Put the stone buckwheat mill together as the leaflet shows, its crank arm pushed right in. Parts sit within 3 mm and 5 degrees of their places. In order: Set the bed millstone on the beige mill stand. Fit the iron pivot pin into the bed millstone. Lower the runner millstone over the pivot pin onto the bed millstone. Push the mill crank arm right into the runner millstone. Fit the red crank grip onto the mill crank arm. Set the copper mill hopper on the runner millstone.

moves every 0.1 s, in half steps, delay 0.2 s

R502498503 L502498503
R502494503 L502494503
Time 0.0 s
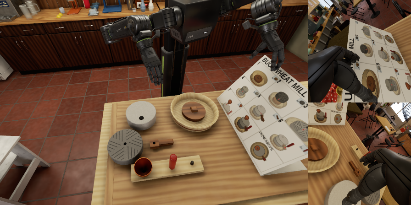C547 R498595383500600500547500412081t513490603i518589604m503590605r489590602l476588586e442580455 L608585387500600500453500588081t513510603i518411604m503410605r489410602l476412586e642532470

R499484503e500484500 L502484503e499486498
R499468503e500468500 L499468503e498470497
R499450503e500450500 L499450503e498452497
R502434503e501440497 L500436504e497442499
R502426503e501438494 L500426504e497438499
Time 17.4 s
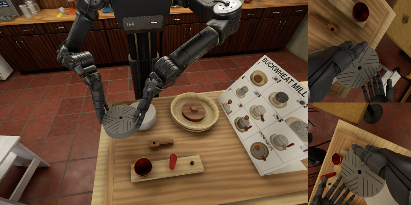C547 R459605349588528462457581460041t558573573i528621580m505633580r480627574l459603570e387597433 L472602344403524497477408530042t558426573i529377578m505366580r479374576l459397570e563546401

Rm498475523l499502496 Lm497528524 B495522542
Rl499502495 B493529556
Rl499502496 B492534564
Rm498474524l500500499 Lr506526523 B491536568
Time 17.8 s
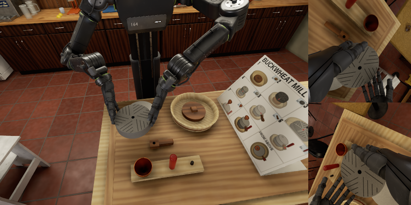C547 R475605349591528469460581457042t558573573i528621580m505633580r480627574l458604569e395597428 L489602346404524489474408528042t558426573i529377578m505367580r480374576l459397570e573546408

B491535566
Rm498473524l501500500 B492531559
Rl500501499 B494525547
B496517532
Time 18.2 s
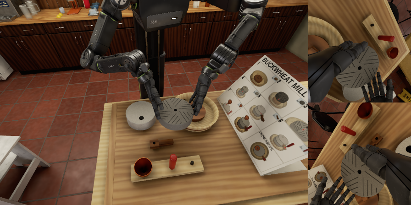C547 R518605358595528488469581450042t558573573i528621580m505633580r480627574l458603570e421597419 L532602357408523470469408523042t558426573i529377578m505367580r480374576l459397570e600546433

Rm498473524l500502497 B498508515
Rm498472524l500501499
hold
hold
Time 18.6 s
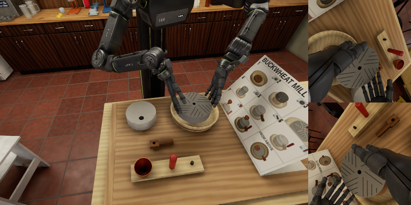C547 R534604364596528495474581447041t558573573i528621580m505633580r480627575l459604569e436597416 L548602364410523462468408520042t558426573i529377578m505367580r480374576l459397570e612546449

Lr506526523
Rr505472525
hold
hold
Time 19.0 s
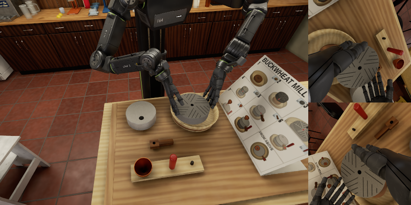C547 R532605362596528495474581447041t558573573i528621580m505633581r480627575l459604569e435597416 L546602363410524463467408520042t558426573i529377578m505367580r480374576l459397570e611546448

Rm499473523r506473524
hold
Lr507526523
Rm498473523
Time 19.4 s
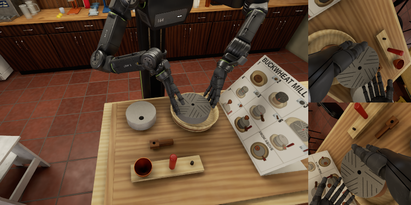C547 R532605363596528495473581447041t558573573i528621580m505633581r480626575l459604569e435597416 L546602363410524463467408520042t558426573i529377578m505367580r480374576l459397570e611546448

hold
hold
Rm497473523
Rr504473524 B499498504
Lm495528524 B494490516
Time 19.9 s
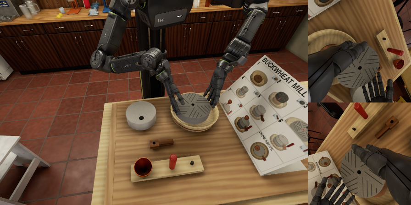C547 R532605363596528495473581447041t558573573i528622580m506633581r481627575l459604569e435597416 L546602363410524463467408520042t558426573i529377578m505367580r481374576l459397570e611546448

Lr506526523 B487479534
B480468550
Rm497473523 B477461560
B475458564
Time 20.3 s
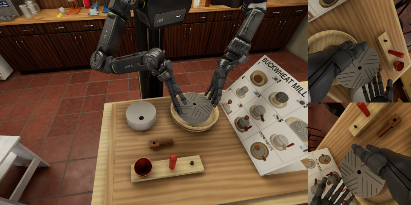C547 R535605364596529499476581446041t558573573i528622580m505633581r480626575l459604569e434597413 L549603365412523458467407518042t558426573i529377578m505367580r481374576l459397570e609546454

B477461561
B481468551
B487477536
B493489518
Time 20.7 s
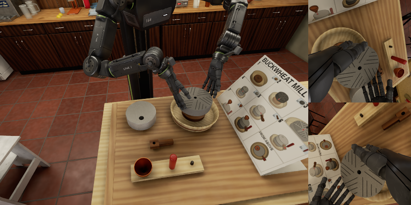C547 R536604372595528517486581443041t558573573i528622580m505633581r480626575l459604569e431597402 L550602376421524443463408512042t558426573i529377578m505367580r481374576l459397570e595546473

Lm495528524
Rr506473524
hold
hold
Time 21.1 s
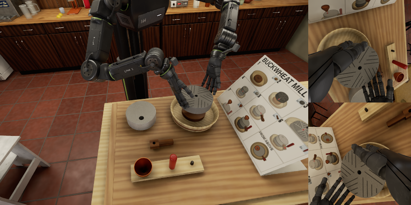C547 R538605374593528523490581442041t558573573i528622580m505633581r480626575l459604569e431597397 L552602379425524438463408509042t558426573i529377578m505367580r481374576l459397570e589546480

hold
hold
Lr506526523
Lm494528524
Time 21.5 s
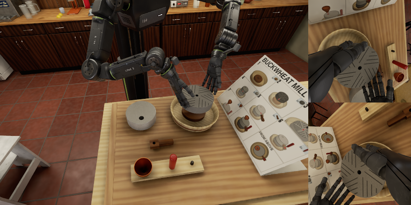C547 R539605375593528523490581442041t558573573i528622580m505633581r480626575l459604569e430597397 L552602379425524438463408509042t558426573i529377578m505367580r481374576l459397570e590546479

Rm498473523
hold
Lr506526523
hold
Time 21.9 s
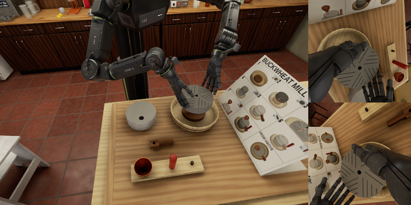C547 R539605374593528523490581442041t558573573i528622580m505633581r480626575l459604569e430597397 L552602379425524438463408509042t558426573i529377578m505367580r480374576l459397570e590546479

Lm495528524
hold
Le493544497
L465488493e493572507
Le490600514
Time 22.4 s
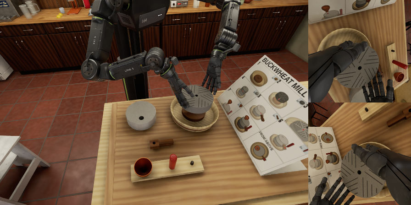C547 R538605374593528523490581442041t558573573i528622580m505633581r480626575l459604569e430597397 L552602379425524438463408509042t558426573i529377578m504367580r480374576l459397570e589546479

Lr507526523e483620518
Le473630517
Lm496528524e459634514
Rm497473523 Le447634510
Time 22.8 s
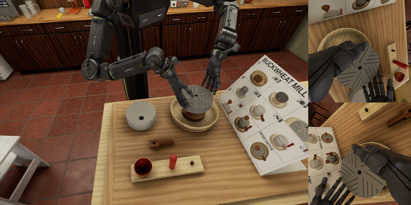C547 R538605374593528523490581442041t558573573i528622580m505633581r481627575l459604569e430597397 L552602379425524439463408509042t558426573i529377578m504367580r480374576l459397570e589554482

Le437628504
Le426624499
R523490521508492483500 L471490495488500519500e420612496
R523492521508484483500 L472494496487490517500r508526523e433592502
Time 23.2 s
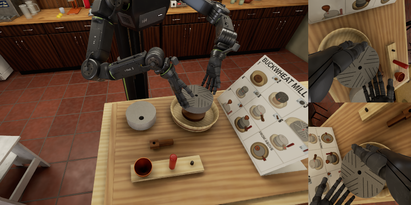C547 R538605374593528523490581442041t558573573i528622580m505633581r481627575l459604569e430597397 L551602379425525439462408509042t558426573i529377578m504367580r480374576l459397570e585571484

R523496518508474483500 L468498499487480517500
R525500517508462486500 L468502501487470517500
R524504516508454486500 L466502502485462517500e462556522
R526506515509450485500 L466504502485458517500
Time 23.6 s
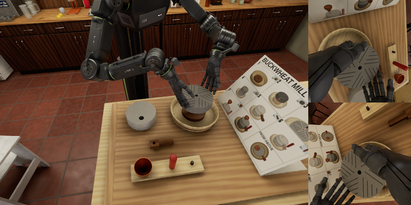C547 R539605374592528527493581442041t558573573i528622580m505633581r481627575l459604569e430596396 L552603380428525435462408507042t558426573i529377578m505367580r480374576l459397570e577584485

R524506516509448485500 L465504501485456517500
R525506517509448485500 L464502499483454515500
R526506519510446486500 L465502496483454515500
R524506520511446488500 L466502495482454513500
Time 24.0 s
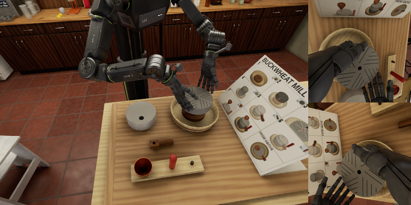C547 R539608374584528547505581442041t558573573i528622580m505633581r481626575l459604569e431592392 L551606381444524421461408499042t558426573i529377578m505367580r481374576l459397570e574590489

R525506522511446488500 L468502494482454513500
R525506525513446487500e561494481 L469500491480454513500e425552500
R526508526514446489500e562486475 L470500490479456511500e395562498
R524508527515446490500m496473523e564480474 L474500488479454508500e366566497
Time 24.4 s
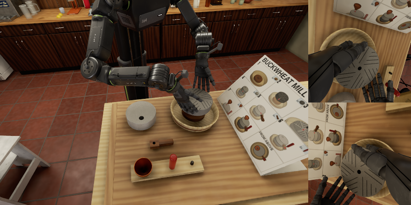C547 R540610373569528567520581445041t558573573i528622580m505633581r481626575l459604569e436590389 L550609383466525409463408489042t558426573i529377578m505367580r481374576l459397570e567597491

R524510530514450492500e567480475 L477502486479456508500e352560494
R520512532515456493500e562486482 L482506486479462508500r506527524e365546495
R517514534515466493500e553492490 L485510483478470507500e393530499
R514510534 L489504483e431516499
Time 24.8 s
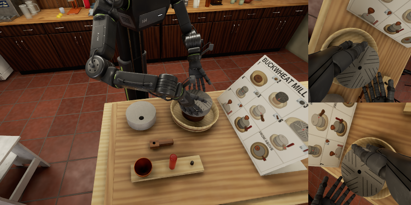C547 R542613372550528582533581452042t558573573i528622579m505633580r481627575l459604569e444586384 L548611384489524404466408481042t558426573i529377578m505366580r481374576l459397570e551606491

hold
R509498537517490494500
hold
Rr505472525
